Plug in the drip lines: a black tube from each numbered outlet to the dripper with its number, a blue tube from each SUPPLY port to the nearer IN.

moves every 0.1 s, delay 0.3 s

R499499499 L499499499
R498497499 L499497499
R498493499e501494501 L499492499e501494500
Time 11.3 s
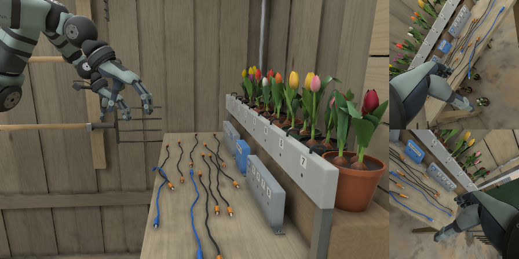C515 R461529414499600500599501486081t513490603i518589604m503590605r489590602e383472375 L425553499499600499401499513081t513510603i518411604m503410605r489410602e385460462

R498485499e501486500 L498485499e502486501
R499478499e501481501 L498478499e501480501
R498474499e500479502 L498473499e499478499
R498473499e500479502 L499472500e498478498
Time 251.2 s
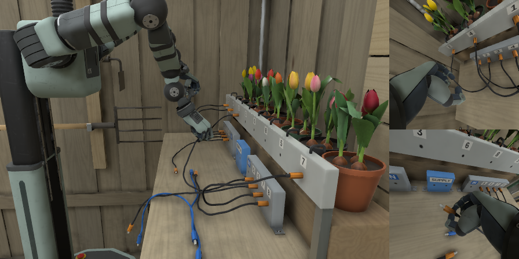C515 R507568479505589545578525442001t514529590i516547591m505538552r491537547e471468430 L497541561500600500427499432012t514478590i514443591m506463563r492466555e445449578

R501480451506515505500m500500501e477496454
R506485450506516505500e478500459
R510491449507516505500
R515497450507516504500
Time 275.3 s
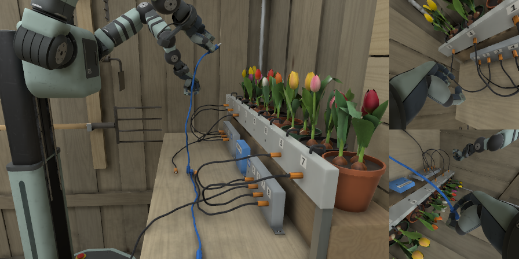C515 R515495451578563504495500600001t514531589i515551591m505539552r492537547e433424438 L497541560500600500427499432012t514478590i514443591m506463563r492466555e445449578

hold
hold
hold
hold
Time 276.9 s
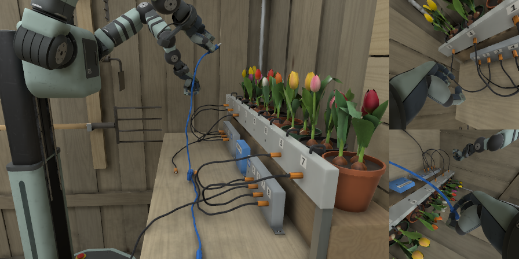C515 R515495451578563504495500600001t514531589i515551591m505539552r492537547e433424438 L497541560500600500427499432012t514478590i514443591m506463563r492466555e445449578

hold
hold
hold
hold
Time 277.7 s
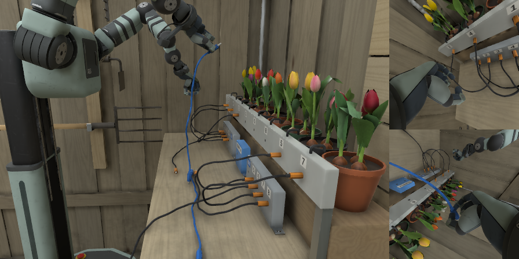C515 R515495451578563504495500600001t514531589i515551591m505539552r492537547e433424438 L497541560500600500427499432012t514478590i514443591m506463563r492466555e445449578

hold
hold
hold
hold
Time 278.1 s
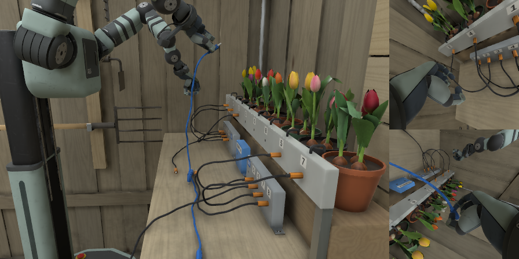C515 R515495451578563504495500600001t514531589i515551591m505539552r492537547e433424438 L497541560499600500427499432012t514478590i514443591m506463563r492466555e445449578

hold
R493498490
R488498482
R486503484500500502500
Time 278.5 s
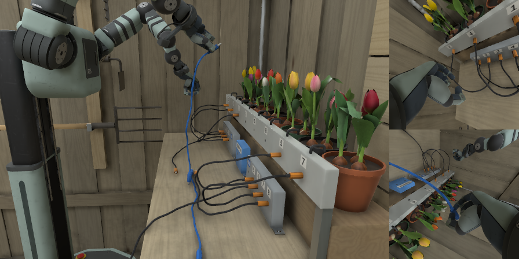C515 R515495451578563504495500600001t514531589i515551591m505539552r492537547e433424438 L497541560500600500427499432012t514478590i514443591m506463563r492466555e445449578

R486511492500500504500
R490521508500500505500
R494529522499500506500
R496532530499501507500
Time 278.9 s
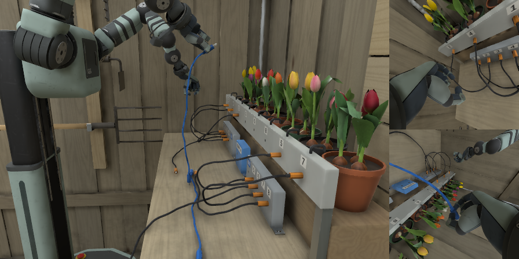C515 R511496445576564504495500600001t514531589i515551591m505539552r492537547e432423435 L496541560500600500427499432012t514478590i514443591m506463563r492466555e445449578

R496532532499501508500
R497534534499500508500
R497535536500500508500e520517528
R497536537500500508500e518517523
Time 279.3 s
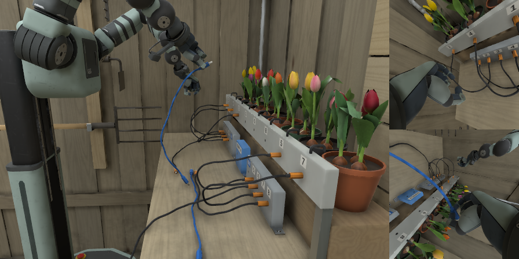C515 R508509454570571503495500600001t514531589i515551591m505539552r492537547e436425440 L497541560499600500427499432012t514478590i514443591m506463563r492466555e445450578

R498536537500500508500e516514509
R498535538500501508500e517514503
R498535537499501508500t502514493i503486492m500499500e519516503
R499536537499500508500t502516491i503484490e521520504
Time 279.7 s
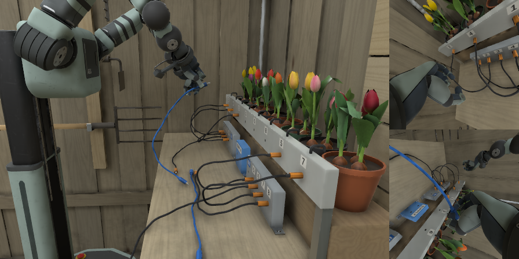C515 R507525470561579503495500600001t514531589i515551591m505539552r492537547e443432450 L497541561500600500427499432012t514478590i514443591m506463563r492466555e445450578

R501535537500500508500t503518488i504482487e523525506
R503535537500500508500t504521486i505480485e524529507
R505536537500500508500t505522485i505478483e524533507
R508536536500500508500t506523484i505478482e524537506
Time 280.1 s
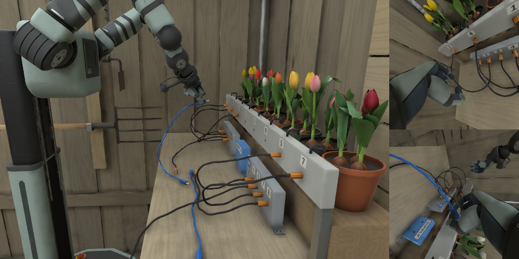C515 R507541487551586501496501600000t513532589i515551591m505538552r492537547e451438452 L496541560500600500427499432012t514478590i514443591m506463563r492466555e445449578

R510536534500500508500e524542506
R513536534500501507500e521545509
R516535533500501507500e519550507
R523531527500500506500e516553505
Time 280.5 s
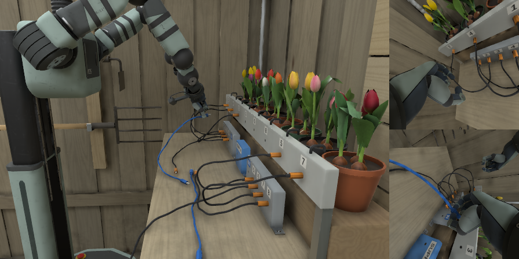C515 R510557503539592501496500600000t511532589i515550591m505538552r492537547e461452455 L497541561500600500427499432012t514478590i514443591m506463563r492466555e445450578

R529525520500500505500e512554506
R528515511e507544505
R522507503t507523483i505477483e504531500
R513501499e502518500
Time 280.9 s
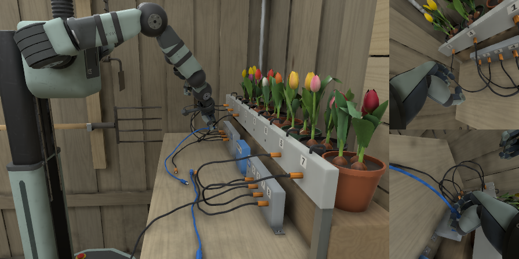C515 R518572516529596500497501600000t511533589i516550591m505538552r492537547e469472458 L497541561500600500427499432012t514478590i514443591m506463563r492466555e445450578

R505499499e501510500
Rt508522485i505478484
R500498499t507519488i504481487m500501499r500500499
Rt506515492i503484491
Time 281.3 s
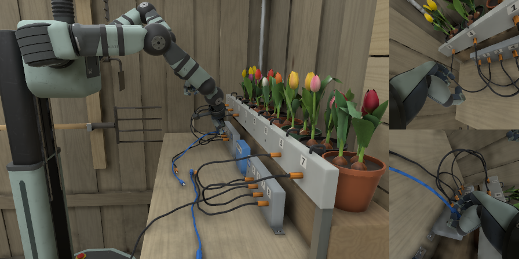C515 R526576518528596500497501600000t511533588i516550591m505538552r492537547e471486459 L497541561500600500427499432012t514478590i514443591m506463563r492466555e445449578

Rt505511495i502488494
Ri502488493
Rt505512494m500500501r500500501
hold
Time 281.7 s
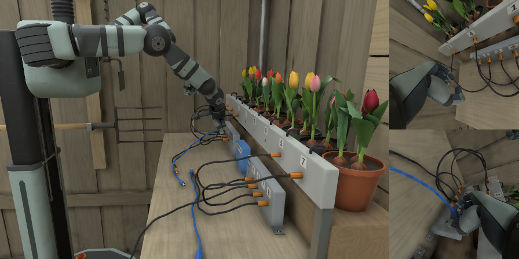C515 R527576518529596500497501600000t511532589i515550592m505539551r492537546e471486459 L497541561500600500427499432012t514478590i514443591m506463563r492466555e445449578

R499498499
hold
hold
hold
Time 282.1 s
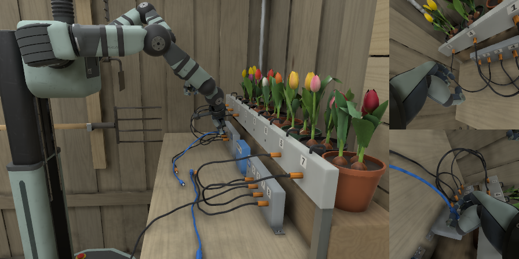C515 R526576518529596500497501600000t513531590i515550592m505539552r492537547e471486459 L497541561500600500427499432012t514478590i514443591m506463563r492466555e445449578

R498498498 L499498499
Re500503500 Le498503500
R499498499e500504500 Le496506500
Re499505500 Le495508501
R499498499e499505499 L498499499e495508500
Re500505499 Le496506500
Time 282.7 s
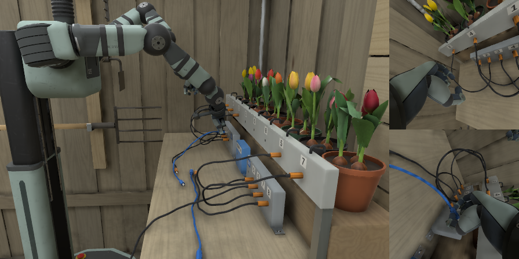C515 R526575518529596500497501600001t513531590i515550592m505539552r492537547e471485459 L497541561500600500427499432012t514478590i514443591m506463563r492466555e445450578

R498499499
hold
hold
hold
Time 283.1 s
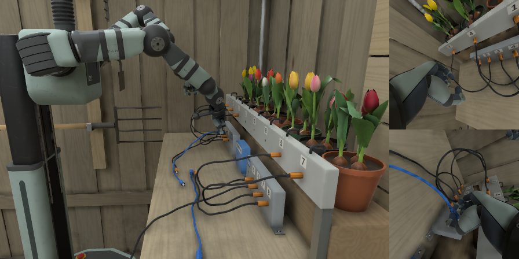C515 R527575518529596500497501600001t513531590i515550592m505539552r492537547e470486459 L496541561500600500427499432012t514478590i514443591m506463563r492466555e442452579

L499500499
R499500499
R500508500500501500500
R501517501500503500500
R502524502500504500500
